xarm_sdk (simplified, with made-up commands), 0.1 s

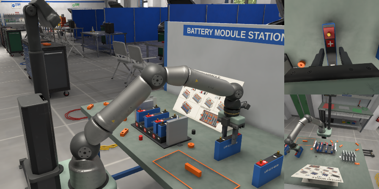R 632 -205 83, 0 0 -100, 0 -100 0, 42. Base. Camera -232 -885 634, 49 81 -31, 85 -52 -2
arm.set_servo_cartesian([632.1, -205.5, 82.7, -180.0, 0.2, 0.1])
arm.set_gripper_position(322)
base.move(0.0, 0.0, 0.0)

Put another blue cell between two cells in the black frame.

arm.set_servo_cartesian([632.2, -205.4, 82.9, -180.0, 0.2, 0.1])
arm.set_gripper_position(13)
